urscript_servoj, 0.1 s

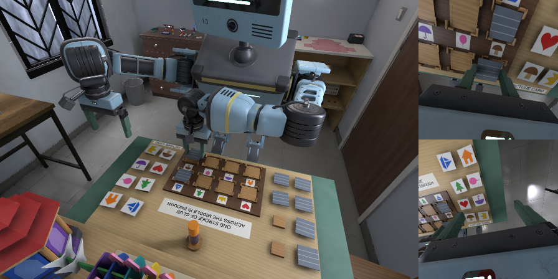R joints 142 58 -88 101 -75 107 -135, 486 -332 1046, 0 0 -100, 0 -100 0, 110. L joints 129 -3 -91 98 98 -87 101, 372 -103 913, 0 1 -100, 0 -100 -1, 49. Torso joints 354. Base. Camera 880 101 1434, -74 -22 -64, -30 95 2
servoj([2.4767, 1.0163, -1.5444, 1.7676, -1.3052, 1.8622, -2.3485]) # right
rq_move(0) # right
servoj([2.2540, -0.0558, -1.5962, 1.7131, 1.7081, -1.5225, 1.7655]) # left
rq_move(141) # left
set_torso([0.354])
set_base([0.000, 0.000, 0.0000])

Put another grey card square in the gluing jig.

servoj([2.2519, -0.0877, -1.5925, 1.6916, 1.7050, -1.5211, 1.7755]) # left
rq_move(147) # left
